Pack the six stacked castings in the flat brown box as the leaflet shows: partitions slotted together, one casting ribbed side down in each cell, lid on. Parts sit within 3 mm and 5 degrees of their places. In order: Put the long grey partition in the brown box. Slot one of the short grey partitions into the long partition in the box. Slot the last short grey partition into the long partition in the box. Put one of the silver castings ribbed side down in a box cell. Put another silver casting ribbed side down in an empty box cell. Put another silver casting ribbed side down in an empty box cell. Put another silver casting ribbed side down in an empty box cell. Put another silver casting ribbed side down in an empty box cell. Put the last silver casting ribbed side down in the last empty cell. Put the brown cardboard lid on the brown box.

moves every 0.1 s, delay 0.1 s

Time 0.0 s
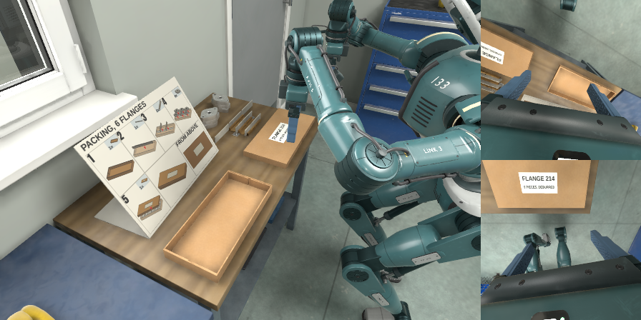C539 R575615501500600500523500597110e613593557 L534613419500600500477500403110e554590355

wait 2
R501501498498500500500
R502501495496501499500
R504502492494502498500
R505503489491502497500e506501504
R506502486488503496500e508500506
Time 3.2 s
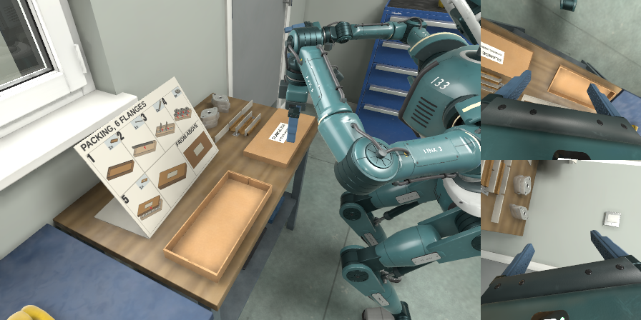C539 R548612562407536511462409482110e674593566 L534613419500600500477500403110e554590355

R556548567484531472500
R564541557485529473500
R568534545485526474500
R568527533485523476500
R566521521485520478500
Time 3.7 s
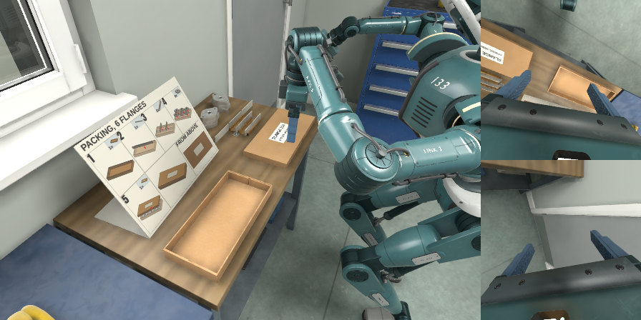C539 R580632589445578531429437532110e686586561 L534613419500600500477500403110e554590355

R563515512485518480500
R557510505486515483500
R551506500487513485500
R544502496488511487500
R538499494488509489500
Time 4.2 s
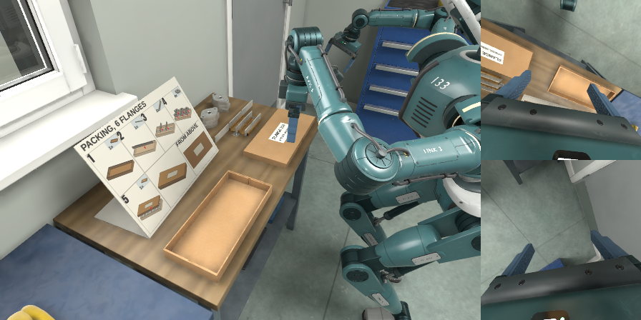C539 R612639592483597518430475567110e693581557 L534613419500600500477500403110e554590355

R532498494490507491500
R526497494492506492500
R520497494493505494500e503499498
R514498495495503496500e502501499
R509498497497502497500
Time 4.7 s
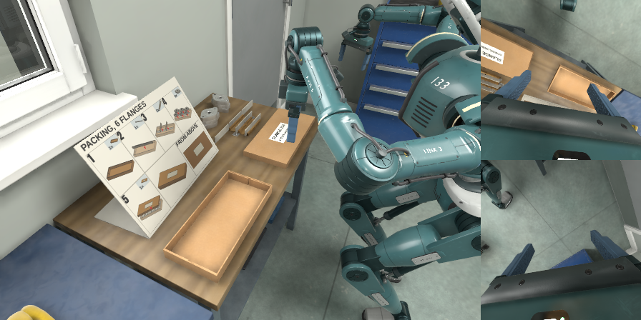C539 R627637588498600502437497578110e696579554 L534613419500600500477500403110e554590355

R504499499
hold
hold
hold
B503502504
B511507513
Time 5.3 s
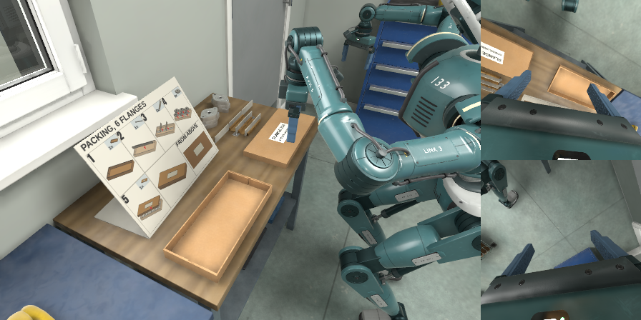C539 R629637588500600500438500578110e695579554 L534613419500600500477500403110e554590354

B522514526
B533521539
B541527549
R499500499500500500500 B546531556
B550533561
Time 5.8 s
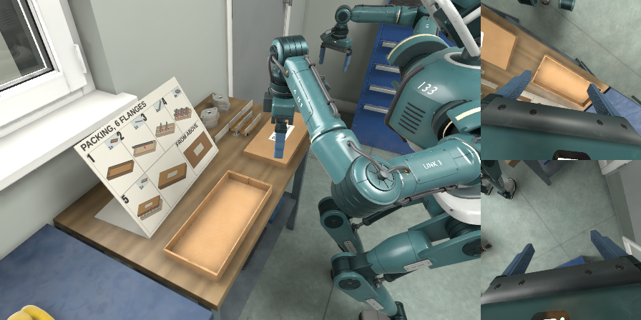C539 R590637576500600500428500569110e655579551 L518613396500600500490500400110e547590332

B551534563
B550534561
R501499500 B546532556
B541528550
B533522541
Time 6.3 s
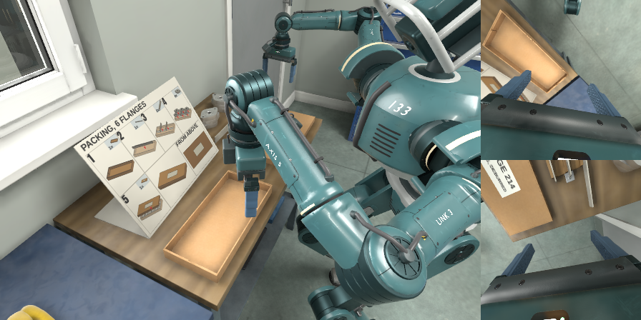C539 R528637544500600500414500551110e599579536 L500613352500600500514500401110e543590297

B524515530
B514508517
hold
hold
hold
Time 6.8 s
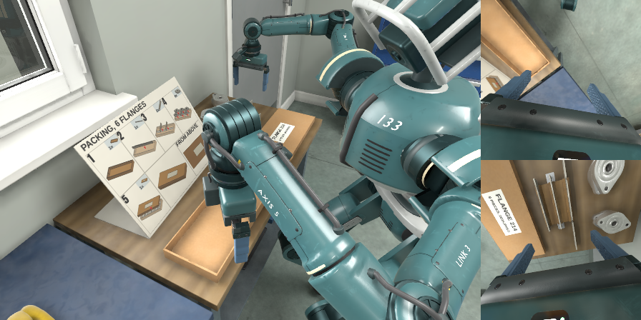C539 R510637531500600500410500544110e585579530 L497613337500600500521500402110e543590288

hold
hold
hold
R492512504500500500460
R484526508500500500460
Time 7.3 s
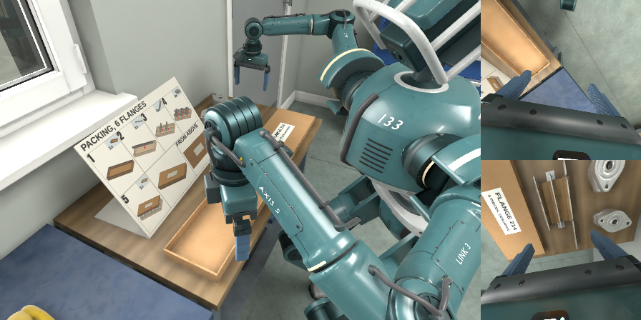C539 R510638531500600500410500544110e584579530 L497613338500600500521500402110e543590289

R478537510500501500460
R476540511500501500460
R484536508500501500460
R493529504500500500460
R498516501501500501460
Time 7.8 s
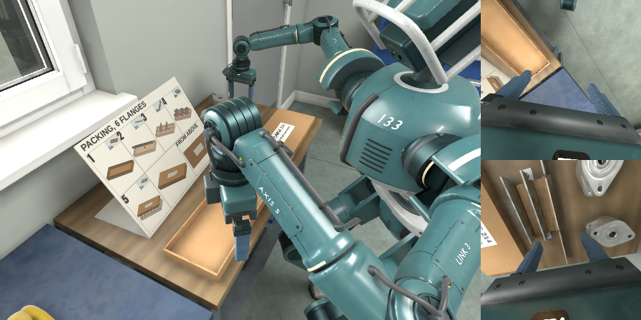C539 R500657536501600500411501545065e572585531 L497613338500600500521500402110e543590288

R500505500500500500463
R500500500500500500500
hold
hold
hold
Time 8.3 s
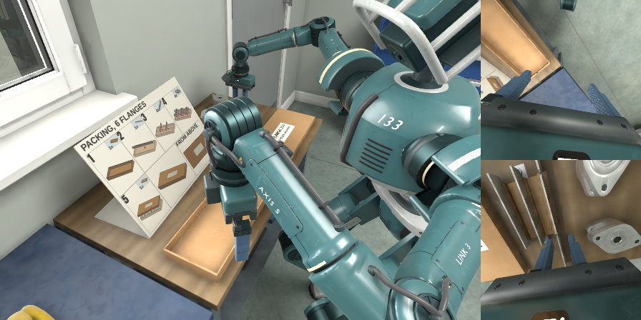C539 R499660536500600500410500545024e572585531 L497613337500600500521500402110e543590288

hold
R506509505
R512518509500501500500
R509521507
R503519502
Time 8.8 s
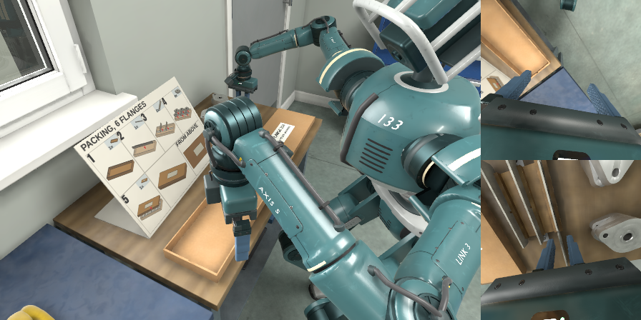C539 R503667539500600500411500545024e573584531 L497613337500600500521500402110e543590288

R501512500
hold
hold
R500500500500500500476
hold
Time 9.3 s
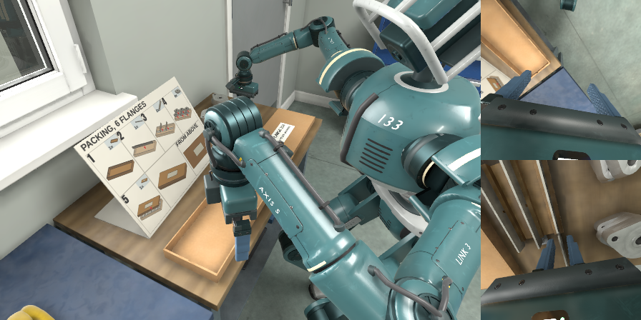C539 R503669539500600500411500545020e572585531 L497613337500600500521500402110e543590288

hold
hold
hold
hold
R500499500
R500493500
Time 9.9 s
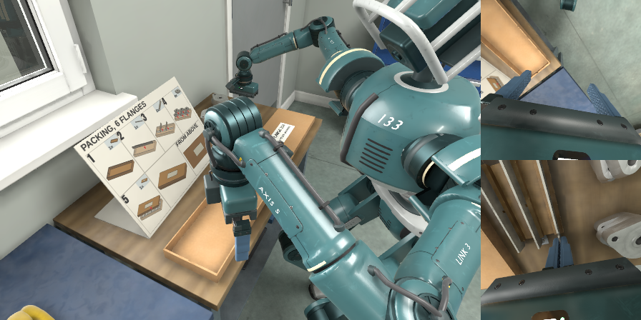C539 R503669539500600500411500545002e572585531 L497613337500600500521500402110e543590288

R500487500
R500483500
R500481500
R500482500
R500485500
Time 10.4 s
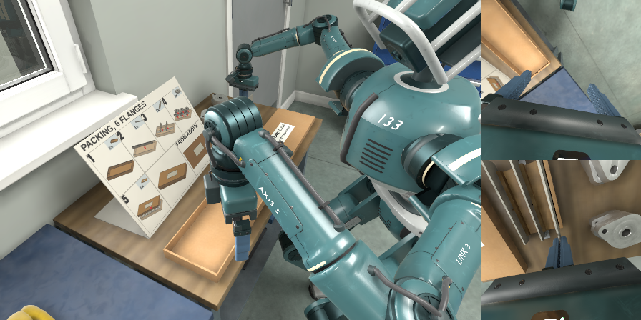C539 R503660539500600500411500545002e575583531 L497613337500600500521500402110e543590288

R500491500
R500497500
hold
hold
R508496488 L505502497500505500495e506498494
R517492474e519493498 L511505493500510500488e512494488
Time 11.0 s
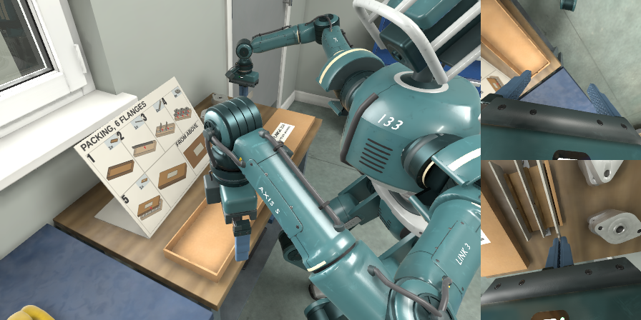C539 R503658538500600500411500545002e577581531 L497613337500600500520500402110e544590288

R519491461 L515506490500515500500e518490485
R515494452 L516507490500517500494e521487484
R510496447 L517507490500518500500e522489484
R506497446 L517507489500518500493e522492485
R502498444 L517508490500518500500e520496487
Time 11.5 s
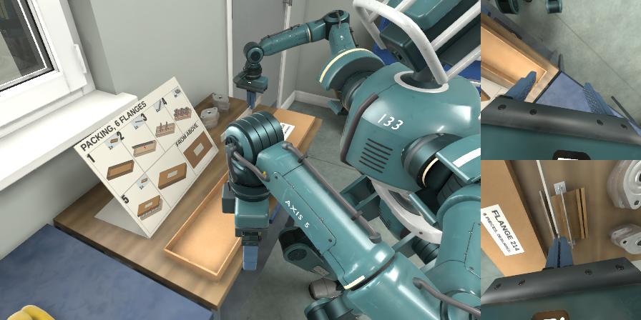C539 R511654514500600501411499545002e581579530 L506617332499600500490500401088e555584279

R500498445 L516507490500518500494
R498499446 L516507490500518499500
R496500446 L517507490500518499494
R495500446 L516507490500518500500
R495500446 L516507490500518500494
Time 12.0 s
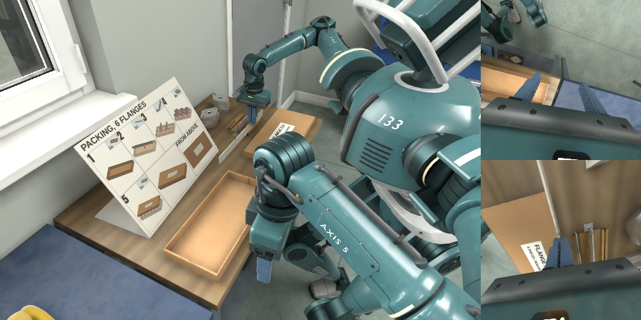C539 R510653483500600501411500545002e564589531 L515621326500600500456500410073e565587273

R494500446 L516508490500518500500
R492500447499501499500 L516507491500518500493
R491500446 L516507490500518499500
R491500446e445528466 L516507490500518499494
R491500446 L516507490500518500500
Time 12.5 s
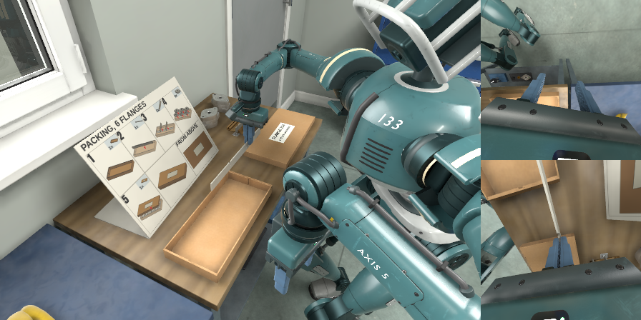C539 R505653453501600500411501546002e533607519 L524625321500600500427500431056e575590269

R491501447 L516507490500518500493
R490501446 L517508490500518500500
R490501446 L517508490500518500493
R490501446e466499451 L517508489500518500500
R490503449e472494455 L517507490500517500497
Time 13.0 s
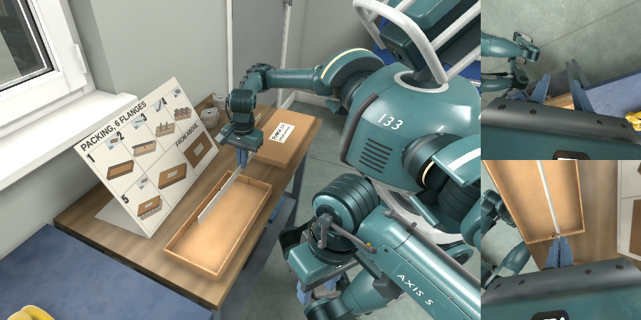C539 R500653423501600500411500546002e510614492 L533629315500600500408499461040e588593266

R493511466 L514506491500514500500
R497519485 L510504494500510499500
R499514496 L506502497500505499500
R500504499
hold
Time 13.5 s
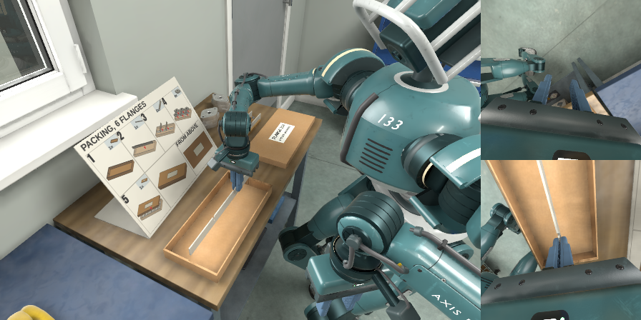C539 R497659410500600500411500546002e506616484 L539631312500600500402500479037e595593265

L499500500500500500500
hold
L500500500
hold
hold
R498500497
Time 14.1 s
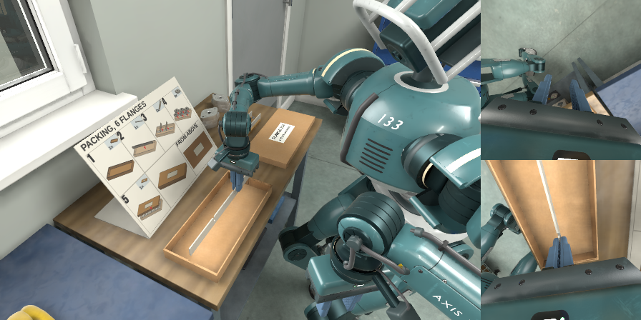C539 R497659410500600500411500546002e506616484 L539631312500600500402500479037e595593265

R496499495500499500500
R497499496
hold
hold
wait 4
R500505500
